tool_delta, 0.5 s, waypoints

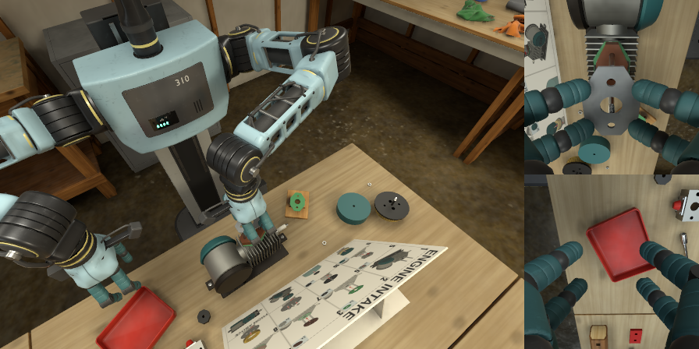R -309 505 151, 0 100 0, 54 0 -84, 46, tips 19 -31 131, 19 31 131, -19 31 131, -19 -31 131. L -64 529 268, 0 100 0, -54 0 84, 27, tips 18 21 109, 19 -22 109, -19 -22 109, -19 22 109. Base. Camera 723, -5 79 61, 100 7 0

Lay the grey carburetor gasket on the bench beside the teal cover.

R500500500500500500499t500500500i500500500m500500500r500500500 L455507492500500493485t500495497i500508496m500509496r500492496 B500500500
